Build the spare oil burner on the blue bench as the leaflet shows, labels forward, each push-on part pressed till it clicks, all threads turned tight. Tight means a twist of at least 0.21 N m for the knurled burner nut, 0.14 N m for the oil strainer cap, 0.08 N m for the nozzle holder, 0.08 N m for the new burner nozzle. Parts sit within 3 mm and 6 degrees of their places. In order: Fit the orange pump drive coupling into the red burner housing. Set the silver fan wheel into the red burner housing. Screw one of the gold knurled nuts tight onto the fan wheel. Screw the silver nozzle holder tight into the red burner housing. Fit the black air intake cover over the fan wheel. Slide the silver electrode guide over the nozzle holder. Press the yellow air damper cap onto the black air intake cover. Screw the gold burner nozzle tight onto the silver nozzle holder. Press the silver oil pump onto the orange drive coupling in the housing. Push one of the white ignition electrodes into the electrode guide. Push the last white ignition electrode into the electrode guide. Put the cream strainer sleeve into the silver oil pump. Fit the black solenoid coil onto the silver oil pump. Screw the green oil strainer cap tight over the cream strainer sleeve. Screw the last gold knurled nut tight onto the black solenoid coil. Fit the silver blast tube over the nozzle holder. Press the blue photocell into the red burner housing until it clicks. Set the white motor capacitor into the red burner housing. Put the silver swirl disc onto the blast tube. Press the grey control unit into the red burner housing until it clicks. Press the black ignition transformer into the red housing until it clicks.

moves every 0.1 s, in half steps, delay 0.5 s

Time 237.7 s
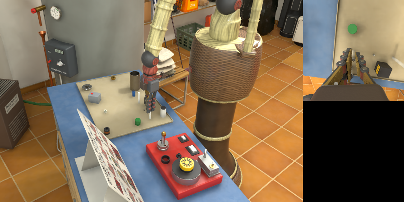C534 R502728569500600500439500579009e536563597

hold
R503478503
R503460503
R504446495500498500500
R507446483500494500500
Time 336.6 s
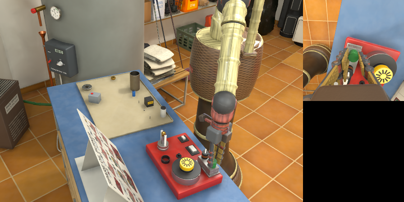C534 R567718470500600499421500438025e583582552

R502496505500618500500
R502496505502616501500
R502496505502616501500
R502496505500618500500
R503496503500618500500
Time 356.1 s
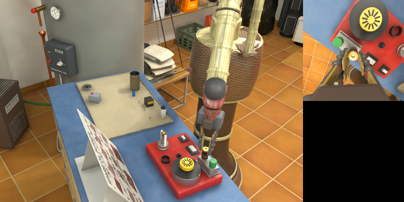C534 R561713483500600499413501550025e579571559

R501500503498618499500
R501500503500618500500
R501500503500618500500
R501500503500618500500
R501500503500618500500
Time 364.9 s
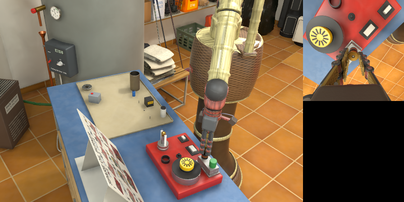C534 R561714483499600500545501589026e580572559

hold
hold
Re499504487
hold
hold
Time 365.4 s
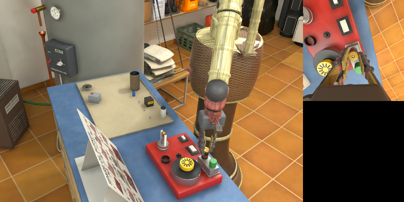C534 R561714483499600501600501508025e580572558

R503496503500500500510
hold
hold
hold
hold
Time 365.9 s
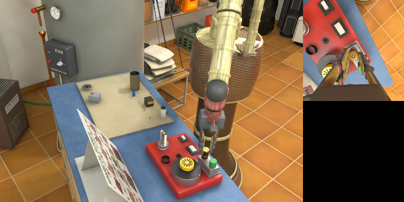C534 R561714483499600501600501495025e580572558

hold
R501496503499494502500
R501496503499454502500
R503496503500412500500
R502496505500388500500
R500496504500382500500
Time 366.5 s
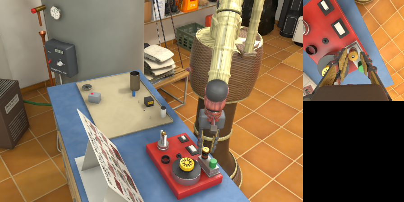C534 R561714483499600501600501495036e580572558

R500494504500382500500
R501494503500382500500
R501494503500382500500
R501496503500382500500
R501496503498382499500
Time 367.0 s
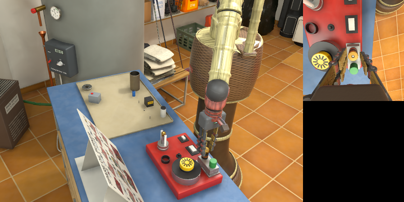C534 R561714483499600501585501553036e580572558

R501496503498382499500
R501496503500382500500
R501496503499384502500
R501496503499382502500
R501494503500382500500
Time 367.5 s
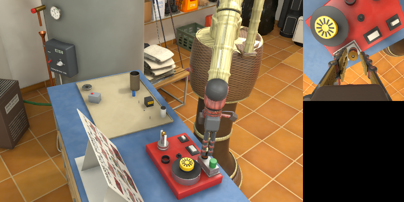C534 R561713483499600499497501600036e580571559

R501496503500382500500
R499496502500382500500
R500496500499382502500
R502496501499382502500
R504496502500382500500
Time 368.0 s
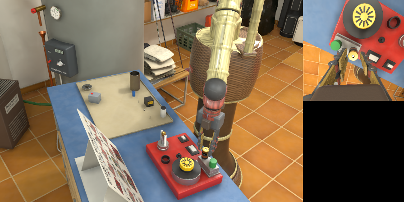C534 R561713483500600499412501548036e579571559

R503496503500382500500
R501496503500384500500
R501498503500384500500
R502496501500382500500
R504496502497382501500
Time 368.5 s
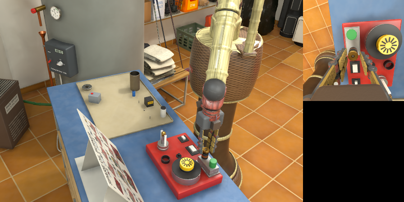C534 R560713483501600500414501449036e579572559

R504496502497382501500
R503496503500382500500
R503494503500382500500
R503496503500390500500
R503496503500428500500
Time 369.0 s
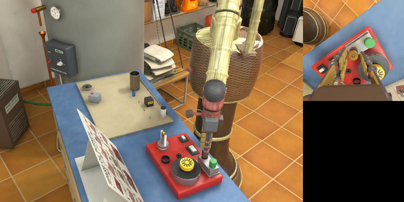C534 R560713483501600502500502400036e579573558

hold
hold
R501496503500500500487
hold
hold
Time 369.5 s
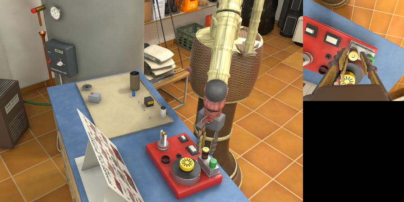C534 R561713483500600502584501446036e580572558

hold
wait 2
R503496503499508502500
R503496503499546502500
R503496503500588500496
R501496503498614499500
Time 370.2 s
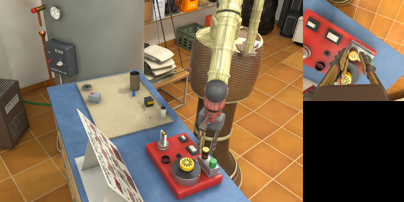C534 R561713483500600502587501451028e580573558

R501496503500618500500
R501496503500618500500
R501496503500618500500
R501496503500618500500
R501496503500618500500
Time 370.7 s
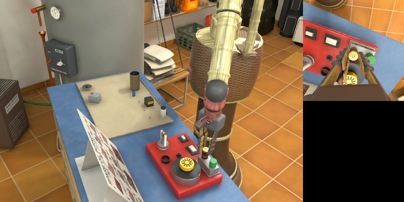C534 R561713483500600502568501427025e580572558

R502496501500618500500
R502496501498618499500
R501496503498618499500
R501496503500618500500
R501496503500618500500
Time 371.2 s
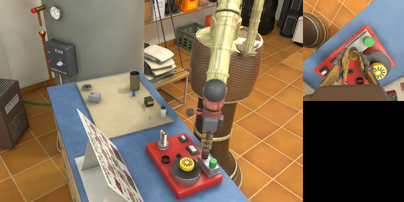C534 R561713483501600501471501404025e579572558

R501496503500618500500
R501496503498618499500
R499496502498618499500
R499496502500618500500
R499496502500618500500
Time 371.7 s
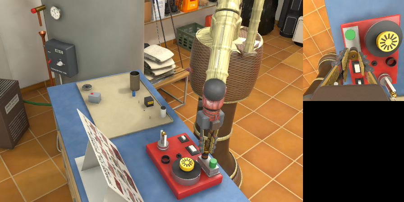C534 R561714483501600500403501476025e579572559

R499496502500618500500
R501496503500618500500
R500496504500618500500
R500496504499618502500
R500496504499618502500
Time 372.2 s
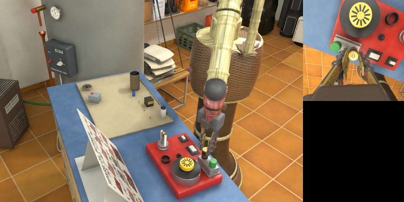C534 R561714483500600499430501572025e579571559

R500496504500618500500
R500496504500618500500
R500496504500618500500
R500498504500618500500
R502498505500610500500
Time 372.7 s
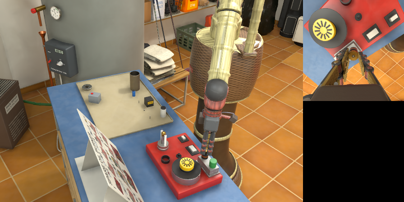C534 R561714483499600500526501597025e580572559

R502496505500572500500
hold
hold
Re498512484
hold
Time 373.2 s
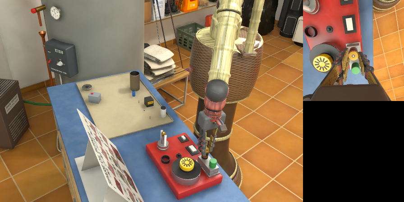C534 R561714483499600501596501526025e580572559

hold
R502496505502500501510
hold
hold
hold
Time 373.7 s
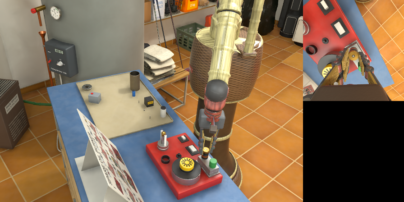C534 R561714483499600501600501495025e580572558

hold
hold
R502498501500492500500
R501498503498454499500
R503496503498412499500
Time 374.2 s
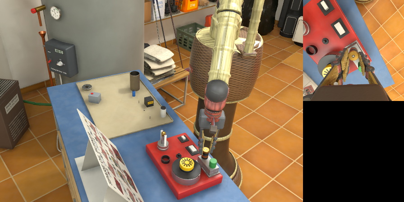C534 R561714483499600501600501495030e580572558

R502494505500388500500
R503494503499384502500
R501496503499384502500
R501496503500384500500
R501496503500382500500
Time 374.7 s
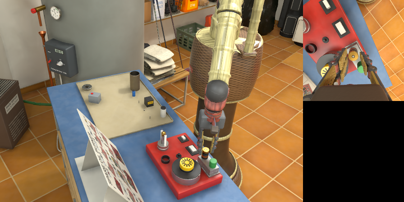C534 R561714483499600501600501507035e580572558

R501496503500382500500
R500496504500384500500
R500496504500384500500
R501496503500384500500
R501496503500384500500
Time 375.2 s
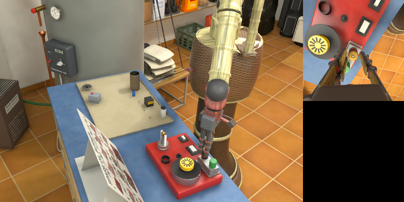C534 R561714483499600500548501588035e580571559

R501496503500384500500
R501496503499382502500
R501496503499382502500
R501496503500382500500
R501496503500384500500
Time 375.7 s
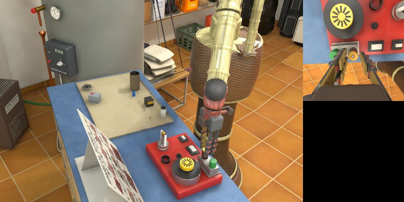C534 R561714483500600499449501586035e579571559

R502496501500384500500
R502496501500384500500
R502496501500384500500
R501496503498384499500
R502496501498382499500
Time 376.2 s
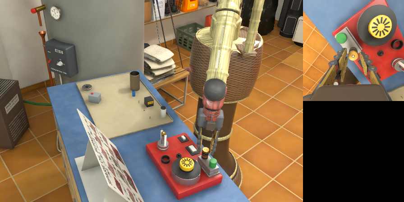C534 R561714483501600499400501501035e579572559

R501496503499382502500
R504496502499384502500
R504496502499384502500
R504496502500384500500
R503496503500384500500
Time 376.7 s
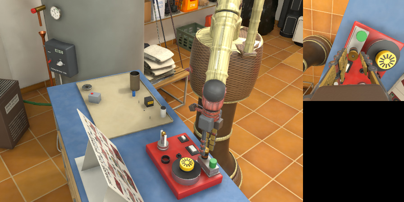C534 R560714483502600501447502415035e579572558

R503496503500390500500
R502496505500428500500
hold
R501496503
R501496503498500499481
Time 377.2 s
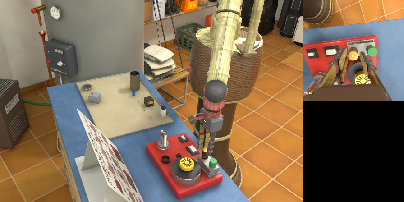C534 R561714483500600502546501411035e579573558

hold
R503496503
hold
hold
hold
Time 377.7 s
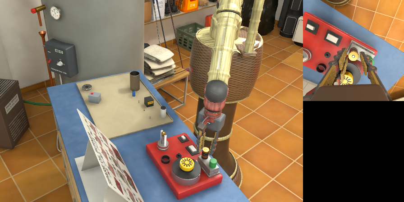C534 R561714483500600502584501446035e580573558

hold
hold
hold
hold
R501496503500508500500
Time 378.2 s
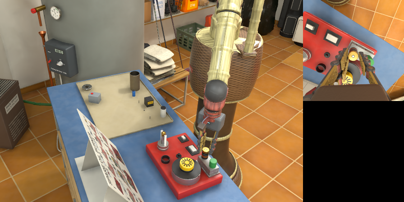C534 R561714483500600501584501446026e580573558

R501496503500546500500
R501496503500588500500
R501496503500612500500
R501496503500616500500
R501496503500618500500
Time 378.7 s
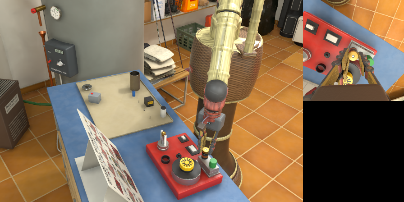C534 R561714483500600501584501446025e580573558

R501496503500618500500
R501496503501618498500
R501496503501616498500
R501496503501616498500
R501496503500618500500
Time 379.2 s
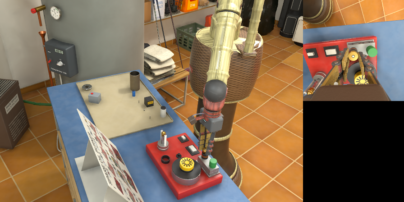C534 R561714483501600501528501404025e579573558

R501496503501618498500
R501496503501618498500
R501496503501616498500
R501496503501616498500
R501496503500618500500
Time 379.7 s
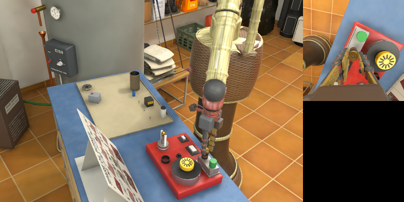C534 R561714483501600500432501426025e579572559

R501496503498618499500
R501496503498618499500
R501496503498618499500
R501496503498618499500
R501496503498616499500
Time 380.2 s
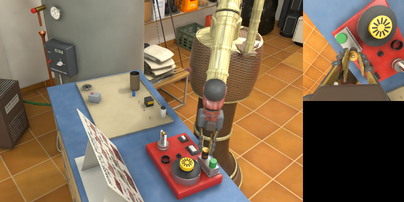C534 R561714483501600499402501520025e579572559

R501496503498616499500
R501496503498618499500
R501496503498618499500
R501496503500614500500
R501496503499602502500
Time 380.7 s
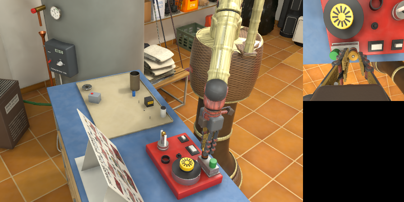C534 R561714483499600499468500595025e580572559

R501496503499588502500
R500496504499564502500
R502496505500542500500
R502496505500524500500
hold
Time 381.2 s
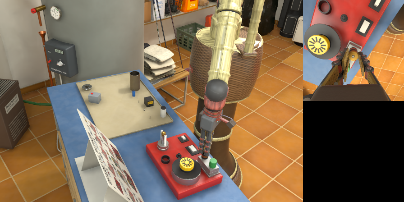C534 R561714483499600500564500577025e580572559

hold
R501494507
R501490507
hold
hold
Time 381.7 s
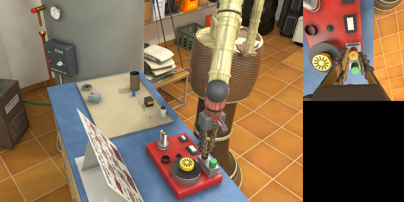C534 R561714482499600500592501539025e580572558

hold
R501490507500504500510
hold
hold
hold
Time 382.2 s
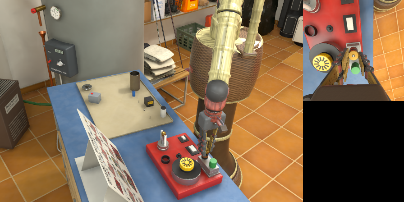C534 R561714482499600500593501538025e580572559

hold
hold
hold
hold
hold
hold
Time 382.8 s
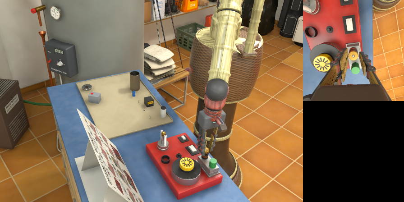C534 R561713483499600500593501536034e580571559

hold
hold
R501478503
R499462506500498500500
R490456524
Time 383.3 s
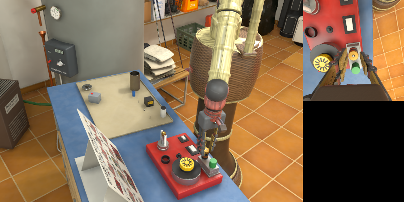C534 R561713483499600500593501536035e580572559

R481466550500496500500
R465474576500490500500
R456480592500484500535
R452486603503480499500
R452488603503478499500
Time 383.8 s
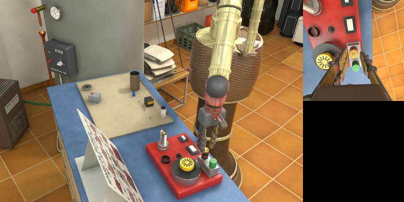C534 R561709483499600500593501537035e580569560

R452490601500478500500
R452492603500478500500
R452490603502478501500
R452492603502476501500
R452494603502476501500
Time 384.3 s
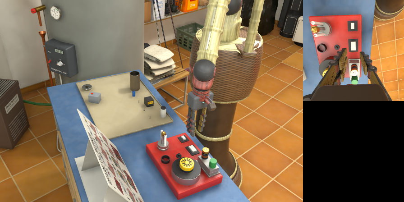C534 R550704504500600500588500547036e575557570

R451494605502478501500
R452494603502478501500
R452494603502478501500
R452496603502478501500
R450496602502478501500
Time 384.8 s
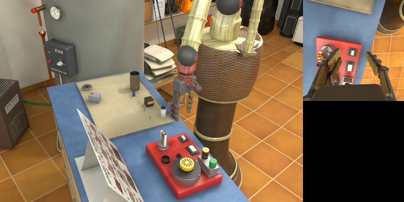C534 R537703530500600499576500564070e567548584

R452496603502478501500
R450496602502478501500
R451496605502478501500
R451498605502478501500
R452498603502478501500
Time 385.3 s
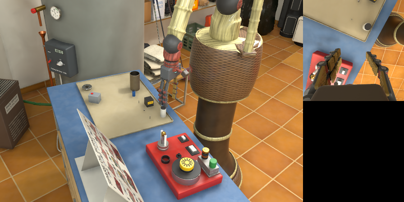C534 R524702556500600499562500578070e559543597

R450500602501478503500
R450498602501476503500
R449498604502476501500
R450500602502478501500
R450502602504478502500
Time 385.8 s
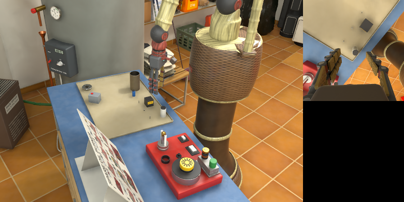C534 R511702582501600499546500589070e550540611

R450502602504478502500
R449502604502478501500
R449506604502480501500
R450508601501480503500
R455512590501484503500
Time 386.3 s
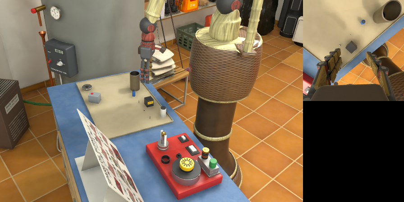C534 R498703607501600499527501596070e542540626

R463516576502490501500
R476522551
R487522525502498501500
R497516507
hold
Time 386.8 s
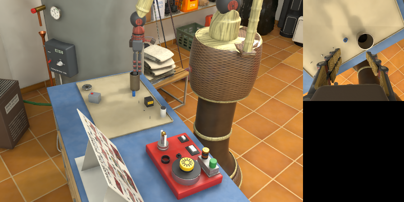C534 R485705633501600499508501600070e534543640

hold
hold
hold
hold
R500498500
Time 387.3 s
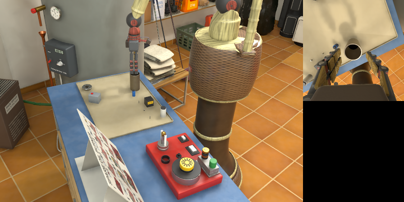C534 R480710642501600500505500600070e528548646

hold
hold
hold
R502512501
R502526501
R502538501
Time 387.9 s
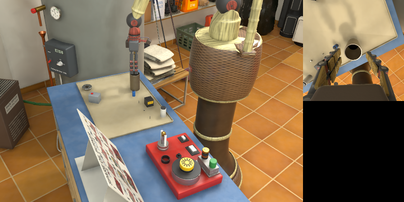C534 R480710642501600500505500600070e528548646

R501536503
R504532502
R504522502
R504510502
hold
